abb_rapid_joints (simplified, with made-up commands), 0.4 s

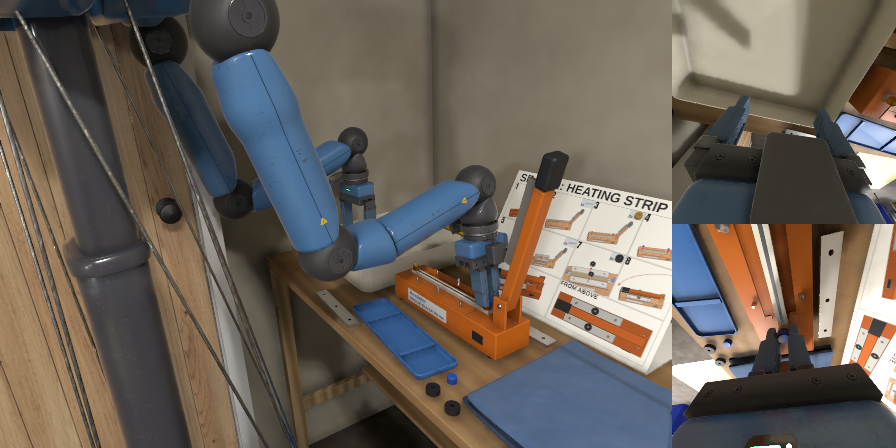R joints 4 10 95 -10 -105 87, 491 -284 874, -1 -17 -99, 100 -6 0, 17. L joints -12 10 103 0 -113 12, 478 134 913, 0 0 -100, 0 -100 0, 94. Torso joints 733. Base. Camera -166 -844 1347, 48 81 -34, 84 -53 -8
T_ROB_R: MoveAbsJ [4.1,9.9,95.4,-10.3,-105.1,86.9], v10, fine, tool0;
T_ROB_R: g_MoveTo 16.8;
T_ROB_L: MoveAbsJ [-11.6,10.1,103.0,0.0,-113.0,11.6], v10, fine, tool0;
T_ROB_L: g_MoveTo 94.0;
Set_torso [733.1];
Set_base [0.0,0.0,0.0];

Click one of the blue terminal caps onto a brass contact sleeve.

T_ROB_R: MoveAbsJ [4.1,9.9,95.3,-10.3,-105.1,86.9], v10, fine, tool0;
T_ROB_R: g_MoveTo 31.8;
Set_base [-0.1,0.0,0.0];
